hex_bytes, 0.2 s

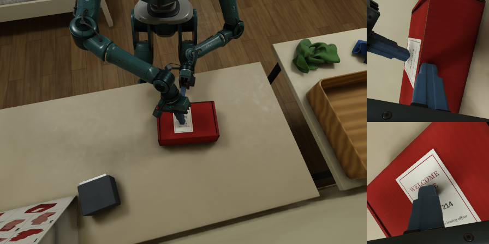R 7 800 334, 30 90 -32, -88 39 27, 0. L 3 825 440, -17 23 -96, 3 97 22, 0. Base. Camera 896, 1 92 38, 100 -1 0

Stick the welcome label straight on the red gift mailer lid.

73E84D7BF800800800FFF7FD802804800800800FFA800800800
